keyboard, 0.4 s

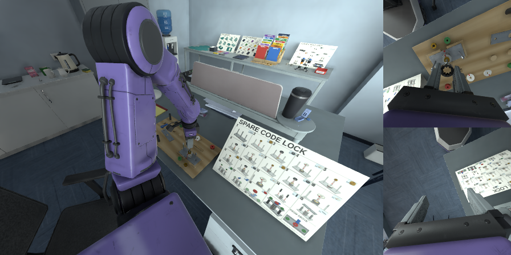R 433 166 9, 0 100 0, -56 0 83, 94. L -12 504 445, 0 100 0, -20 0 98, 30. Base. Head 56 42. Camera 627, 0 67 74, 100 0 0

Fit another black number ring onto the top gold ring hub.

L> f11 e1 x30
